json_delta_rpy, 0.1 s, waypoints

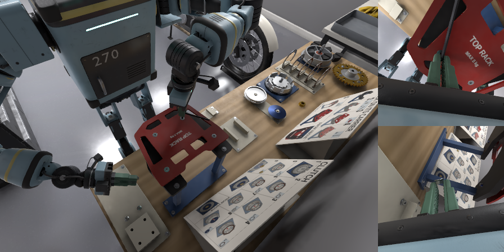R 430 -192 83, 58 78 -24, -21 43 88, 11. L 401 46 257, 0 -1 -100, 55 -83 1, 4. Base. Camera 717 -216 771, -42 39 -82, 63 77 5

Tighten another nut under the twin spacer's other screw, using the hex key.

{"right": {"position": {"x": -15.5, "y": 12.7, "z": 10.0}, "rotation": {"roll": 17.7, "pitch": 17.2, "yaw": -6.4}, "grip": 0.00}, "left": {"position": {"x": -0.1, "y": -0.2, "z": -1.6}, "rotation": {"roll": 0.4, "pitch": -0.3, "yaw": -6.0}, "grip": 0.00}, "base": {"forward": 0.2, "left": -0.5, "turn_left": 0.0}}
